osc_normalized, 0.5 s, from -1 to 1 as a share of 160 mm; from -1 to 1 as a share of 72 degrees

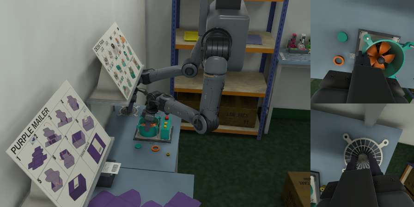R 545 -235 20, 19 9 -98, 39 -92 -1, 39. L 375 45 73, 21 0 -98, 0 -100 0, 4. Base. Camera 101 1527 1134, 13 -85 -51, -99 -15 0

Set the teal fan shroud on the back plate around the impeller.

[0.000, 0.000, 0.000, 0.000, 0.000, 0.000, 0.28, 0.000, -0.003, -0.003, 0.000, 0.000, 0.000, 0.57, 0.000, 0.000, 0.000]
